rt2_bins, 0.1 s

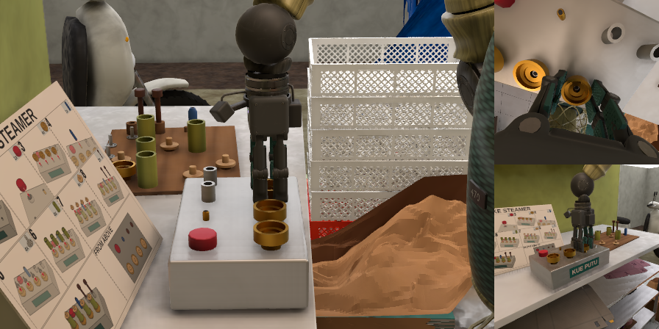R 525 -30 110, -1 1 -100, -10 -99 -1, 45. Camera 732 1112 581, -14 -92 -35, -99 16 -2

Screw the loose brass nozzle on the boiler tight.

0 128 128 128 126 127 86 170
